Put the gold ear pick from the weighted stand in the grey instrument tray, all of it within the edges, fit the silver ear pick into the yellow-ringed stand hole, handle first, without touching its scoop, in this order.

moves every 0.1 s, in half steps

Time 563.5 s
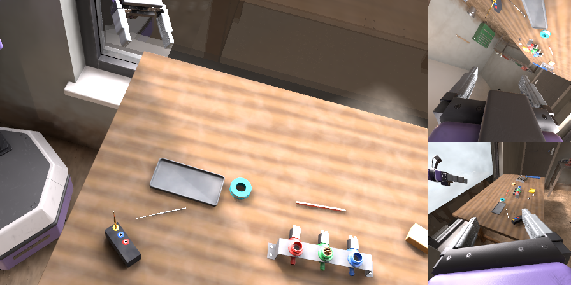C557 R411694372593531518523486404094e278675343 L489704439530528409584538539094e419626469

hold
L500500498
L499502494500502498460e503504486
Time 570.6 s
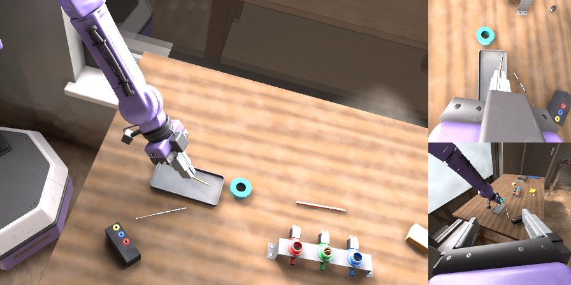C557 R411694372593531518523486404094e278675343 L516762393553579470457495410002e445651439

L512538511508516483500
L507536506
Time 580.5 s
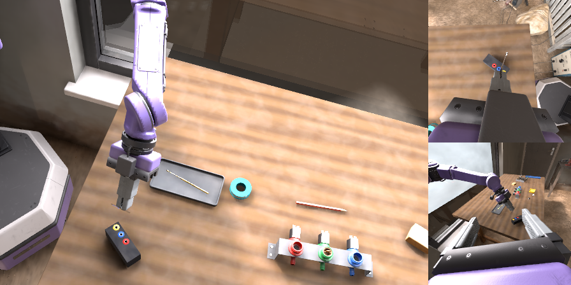C557 R411694372593531518523486404094e278675343 L481747364483578440409512541002e480688479

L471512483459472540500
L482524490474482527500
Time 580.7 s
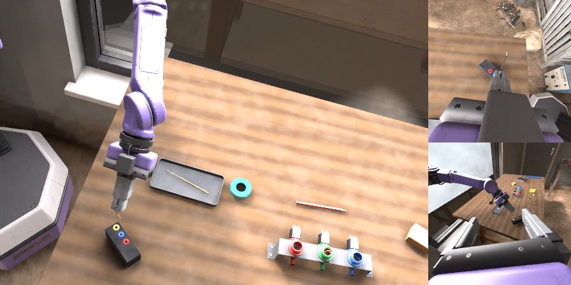C557 R411694372593531518523486404094e278675343 L478748362480568429405504531002e481692483

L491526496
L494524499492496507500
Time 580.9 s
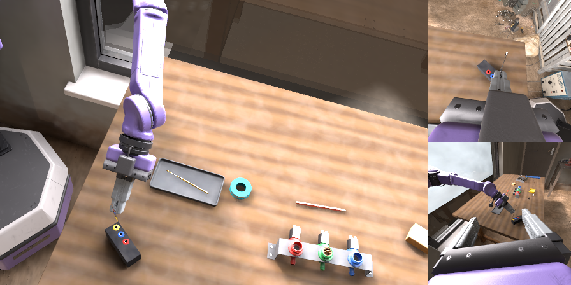C557 R411694372593531518523486404094e278675343 L477750362479563425404501528002e481695484

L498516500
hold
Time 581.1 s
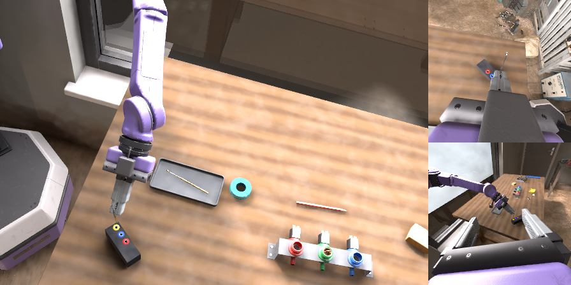C557 R411694372593531518523486404094e278675343 L477751362479562424404500527002e481696485

hold
hold
hold
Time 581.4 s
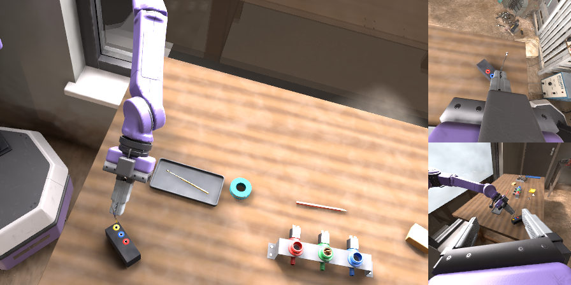C557 R411694372593531518523486404094e278675343 L477752362479561424404500527002e481697485

L500498500
L500496500496500501500
L500496500489500502500
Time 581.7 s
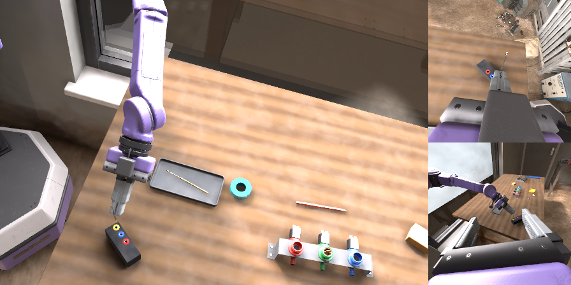C557 R411694372593531518523486404094e278675343 L477751362478561424404500527002e481697485

L498496500483500504500
L498500500483500504500
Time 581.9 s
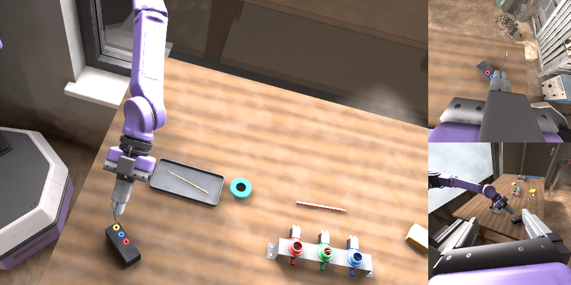C557 R411694372593531518523486404094e278675343 L477751362478557421404500527002e481698486

L500502498485500503500
L500504500
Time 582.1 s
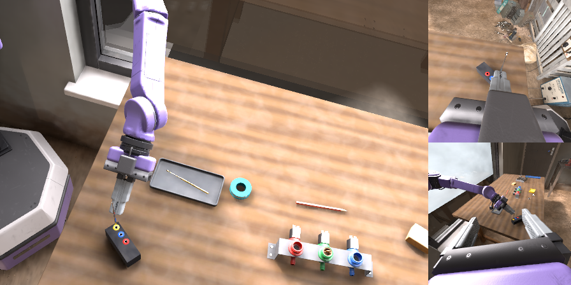C557 R411694372593531518523486404094e278675343 L477751362477554419404500527002e480700487

L500504500
L500502500498500502500
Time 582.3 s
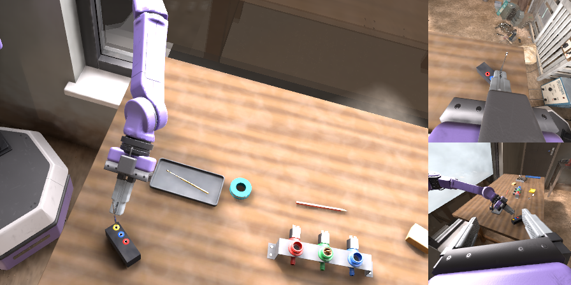C557 R411694372593531518523486404094e278675343 L477752362477553418404501527002e480701487

hold
L500500500
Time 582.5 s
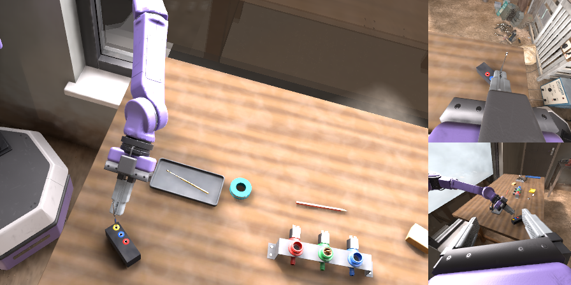C557 R411694372593531518523486404094e278675343 L477752362477552418404500527002e480701487

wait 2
L500502500
L500506500
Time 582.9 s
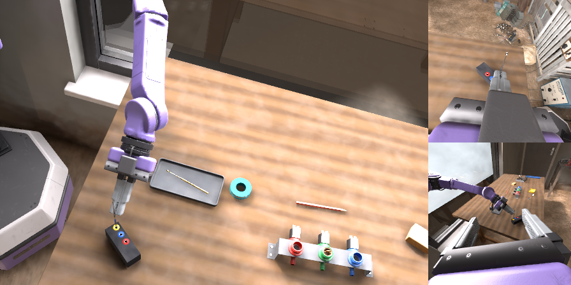C557 R411694372593531518523486404094e278675343 L477752362477552418404500527002e480701487

L500510500
L498512500
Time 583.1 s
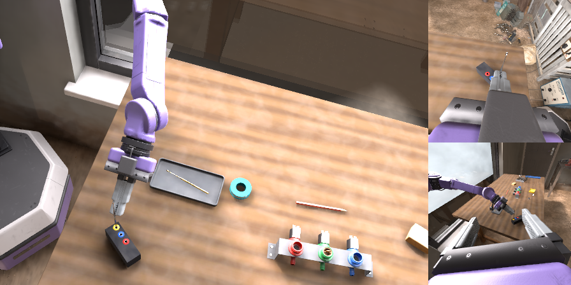C557 R411694372593531518523486404094e278675343 L477752362477552418404500527002e480702487

L498514500
L500516500
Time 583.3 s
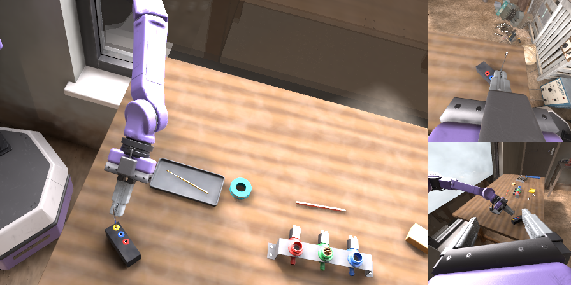C557 R411694372593531518523486404094e278675343 L477753362477552418404500527002e480702487

L500516500
L502516500
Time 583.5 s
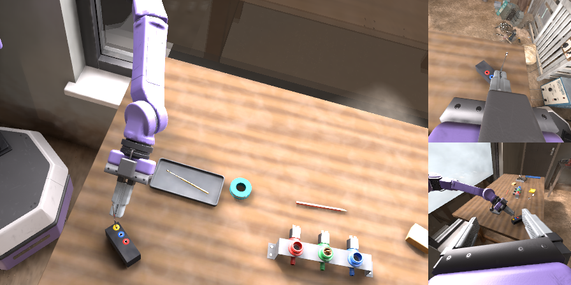C557 R411694372593531518523486404094e278675343 L477755362477552418404500527002e480703487

L500516500
L500516500
